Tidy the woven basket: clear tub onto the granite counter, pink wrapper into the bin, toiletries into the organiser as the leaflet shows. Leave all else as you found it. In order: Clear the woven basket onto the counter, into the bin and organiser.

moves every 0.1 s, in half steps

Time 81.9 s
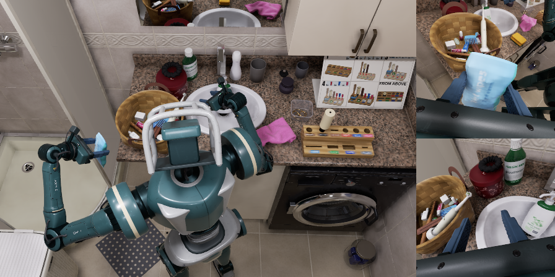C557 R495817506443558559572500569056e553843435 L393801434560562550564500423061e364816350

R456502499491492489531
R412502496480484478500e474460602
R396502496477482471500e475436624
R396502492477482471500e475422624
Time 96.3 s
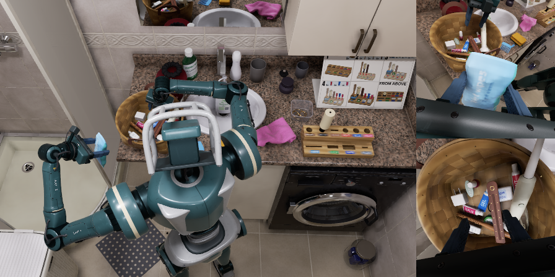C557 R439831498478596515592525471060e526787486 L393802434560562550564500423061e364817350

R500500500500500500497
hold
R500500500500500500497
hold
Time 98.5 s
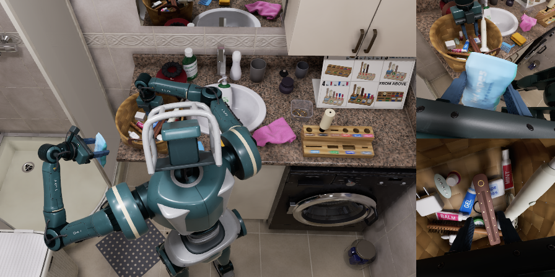C557 R436845496514597481594481471042e500788481 L393802434560562550564500423061e364817350

R507564489495500493500
R507554491
R505526495
hold
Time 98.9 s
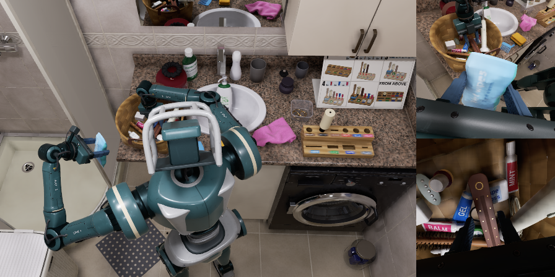C557 R437854494515597480593479471042e499793479 L393802434560562550564500423061e364817350

hold
hold
R500502502
R500506500
R502510498500500498500
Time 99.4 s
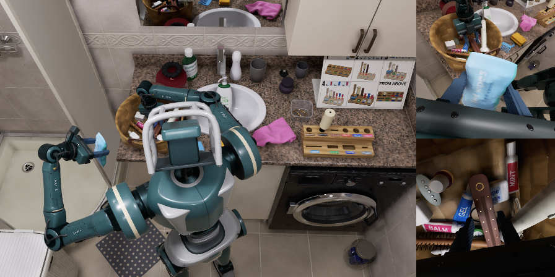C557 R437854494515597480593480471042e499793479 L393802434560562550564500423061e364817350

R502510498
R502510498
R500510498500502500500
R502508498
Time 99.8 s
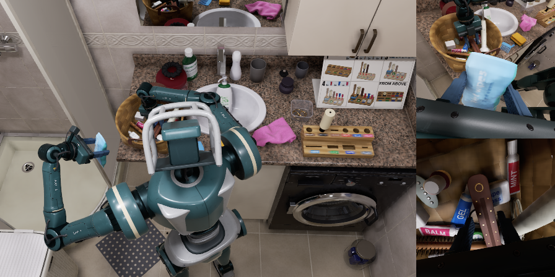C557 R437856494516597480593479470042e499794479 L393802434560562550564500423061e364817350

hold
R500502500
hold
hold
R500500500500500500495
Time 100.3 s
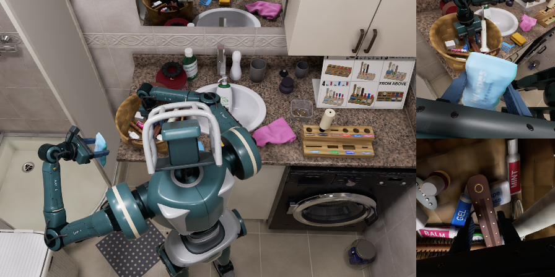C557 R438857494516597480593479470042e499795479 L393802434560562550564500423061e364817350

hold
R500498500500500500495
R500498500500500500495
R500500500500500500495
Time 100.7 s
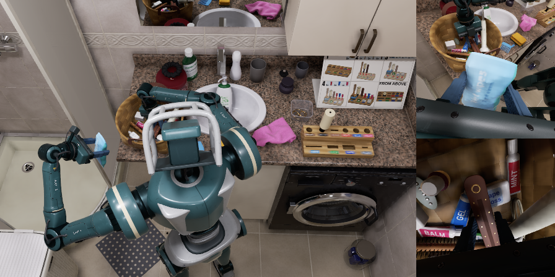C557 R438857494516597480593479470032e499795479 L393802434560562550564500423061e364817350

R500500500500500500495
R500500500500500500495
hold
R500490500500500500495
R500468502
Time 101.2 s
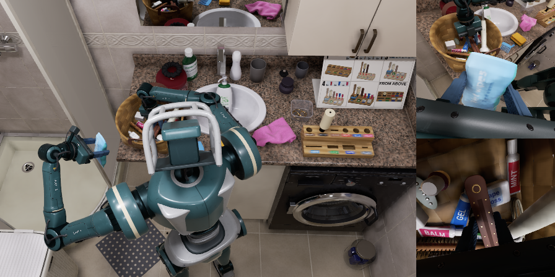C557 R438856494516597480593479470029e499794479 L393802434560562550564500423061e364817350

R500444502
R500426500
R498412498
R498398498e499442510
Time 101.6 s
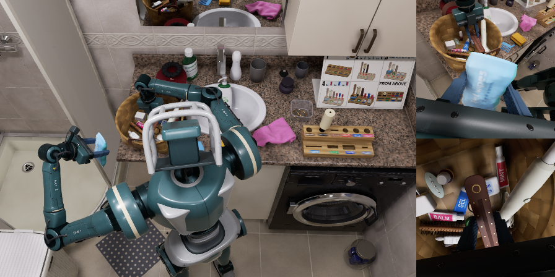C557 R437841494515597480593479470029e500788481 L393802434560562550564500423061e364817350

R502400498502494500500e505430511
R508414499508488503500e519430512
R512438499515478510500e537450514
R518458504524468515500e552466516
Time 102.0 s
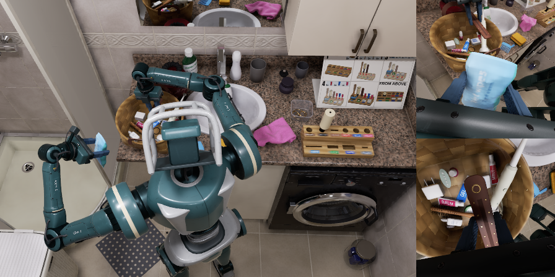C557 R438823494513598488596484477029e504774484 L393802434560562550564500423061e365816350

R519472506530460518500
R520476504530458520500
R520476504530458520500
R519474506530458518500
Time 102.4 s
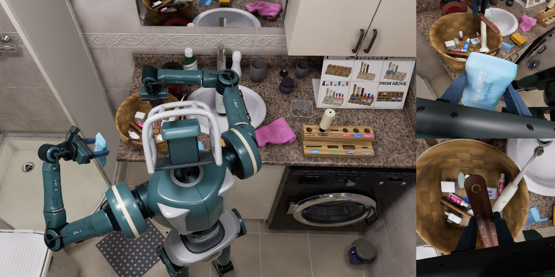C557 R442817495499599512600500506029e518770487 L393802434560562550564500423061e365816350

R518474504530460518500
R518474502530460520500
R518472502532458520500e573506498
R518470502532458520500e571510496 Le500500500
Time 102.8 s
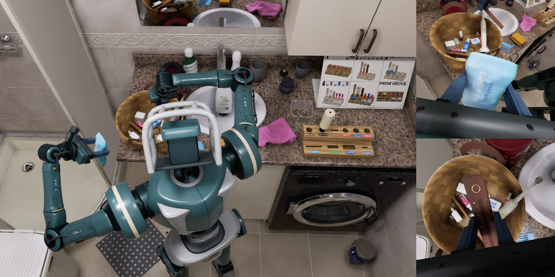C557 R446811496478592532592509538029e532769488 L393802434560562550564500423061e364817350

R516472502530460518500
R516470502530458520500
R516474500530458520500
R516470498530458520500
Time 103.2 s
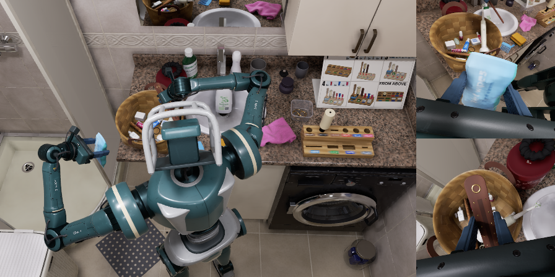C557 R450804496454579541574509567029e549771485 L393802434560562550564500423061e365816350

R515470496530460520500
R517468496532458520500
R512476497524468515500
R506488499511486507500
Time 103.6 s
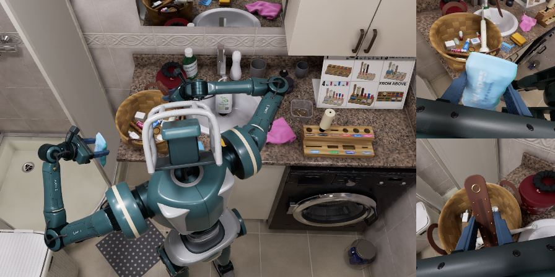C557 R453798495433563540551501586029e564774479 L394801434560562550564500423061e365816350

hold
hold
hold
hold
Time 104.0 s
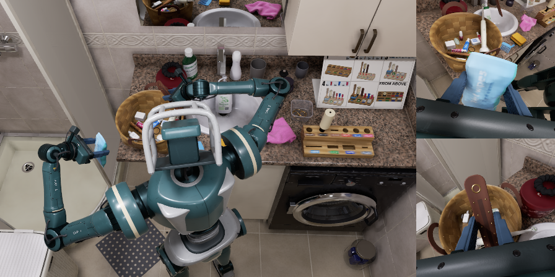C557 R453798495432562540550500586029e565774479 L393802434560562550564500423061e365816350

R500500500500498500500e500522500
Re492542501
Re490548501
R500500502e488546501
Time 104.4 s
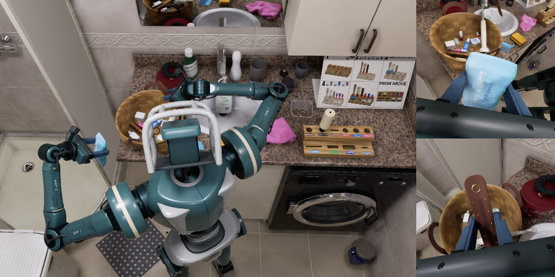C557 R453798495432562539549500587029e564781479 L393801434560562550564500423061e365816350

Re484546500
Re482552498
Re480554496
Re478554495
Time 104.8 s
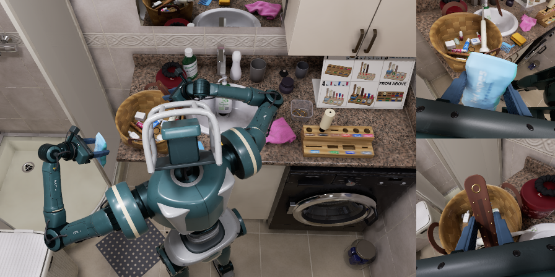C557 R453798495432562539549500587029e560792478 L393802434560562550564500423061e365816350

Re472556495
Re473552493
hold
hold
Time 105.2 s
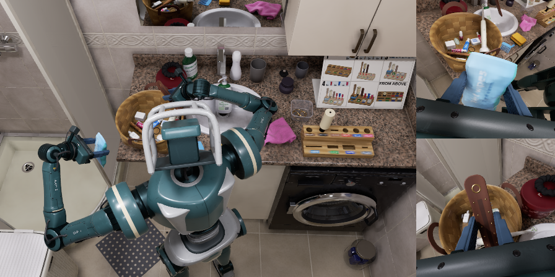C557 R453798495432562539550500587029e556801477 L393802434560562550564500423061e365816350

hold
R500498500e492510499
Re481532494
Re467548488
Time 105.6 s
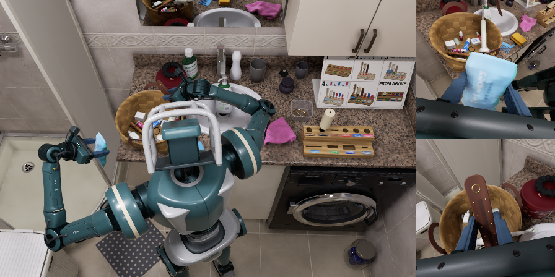C557 R453798495432562539550500587029e554804476 L393801434560562550564500423061e365816350

Re461554485
R500500500502500500500e458554483
Re452554480
R519506506502504500500e479546475
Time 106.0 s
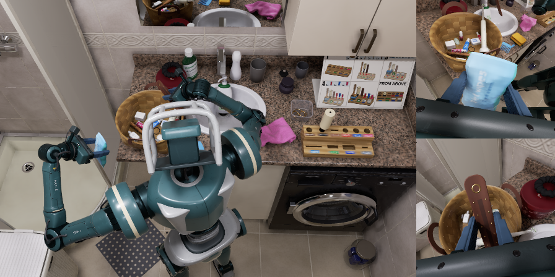C557 R453798495432562539550500587029e545816473 L393802434560562550564500423061e365816350

R560518517502514502500e538530464
R594526525502520502500e586518452
R603528528502522504500
R601528530504522504500
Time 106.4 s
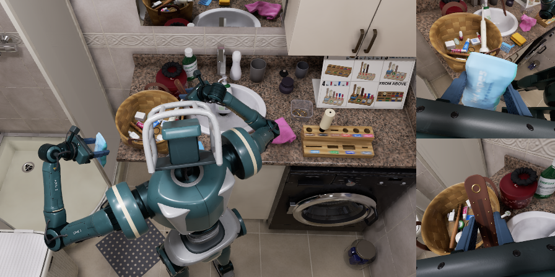C557 R473803501436559550562500579029e559821463 L394801434560562550564500423061e365816350

R601528532504522502500
R603526530504522502500e576506420
R606526526504522502500e559514412
R606526522504522502500e543520408
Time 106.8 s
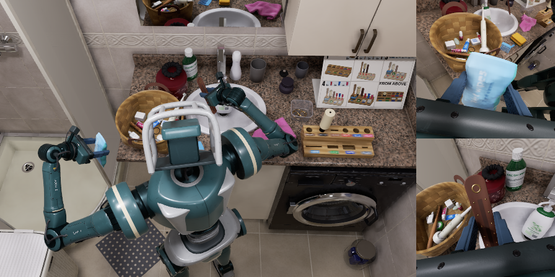C557 R496809507444556561573500568029e577823445 L393801434560562550564500423061e365816350

R609522517504524502500e527526405
R609520511504524502500
R610518505504524502500
R611518497504524502500
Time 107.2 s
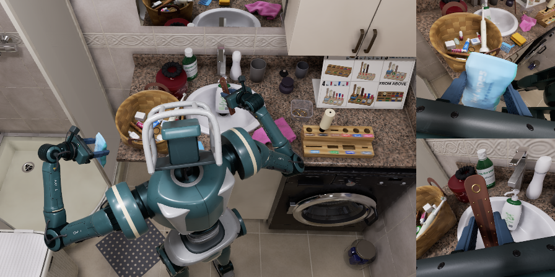C557 R520813509454553571584499555029e581828425 L393802434560562550564500423061e365816350

R612516491506524503500
R611514485506524503500
R609514479504524502500
R606512472505524505500
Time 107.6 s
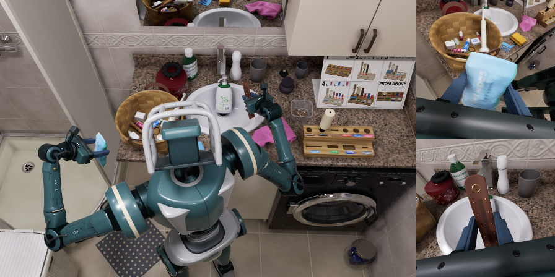C557 R544816506466549580592499539029e579832405 L393802434560562550564500423061e365816350

R602510468505524505500
R601508461506524503500
R600504457510526501500
R598498451516528502500
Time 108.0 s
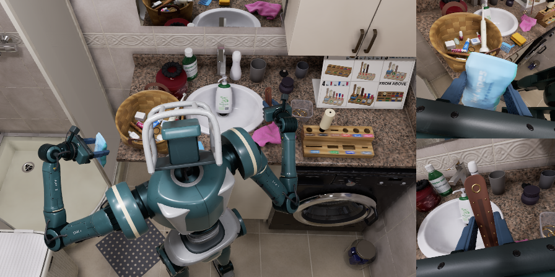C557 R566817497481543588598499522029e572833388 L393802434560562550564500423061e365816350

R595494445518528502500
R592492438516528502500
R588490434516528502500
R586488434518528500500e444494447
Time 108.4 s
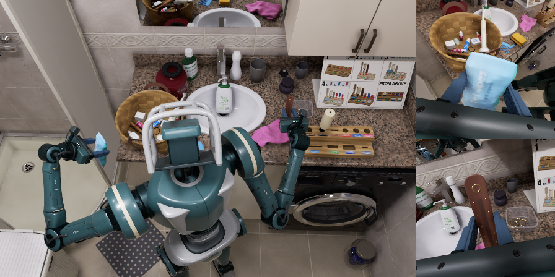C557 R586815483499532595600499501029e559834373 L393802434560562550564500423061e365816350

R586488434518528500500
R588488438518528502500
R591490446516524502500
R595494459510518499500
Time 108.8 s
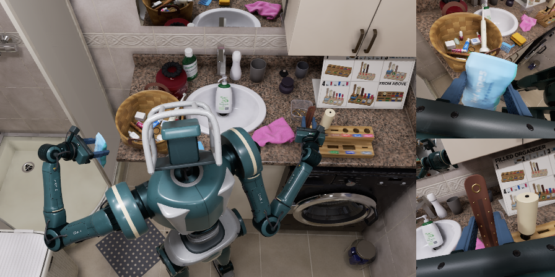C557 R605812471517520596598501482029e551833366 L393802434560562550564500423061e365816350

R600496471
R605498482502502500500
R608500490
R603500494
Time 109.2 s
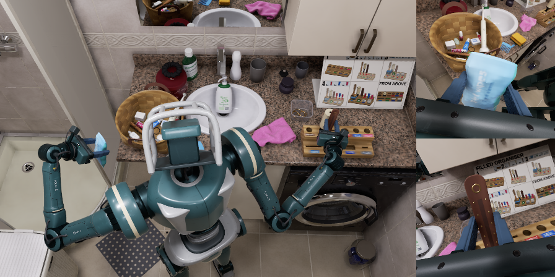C557 R628812467519519596598501481029e562830370 L393802434560562550564500423061e365816350

R597498493
R575498495500502500500
R538500498
hold
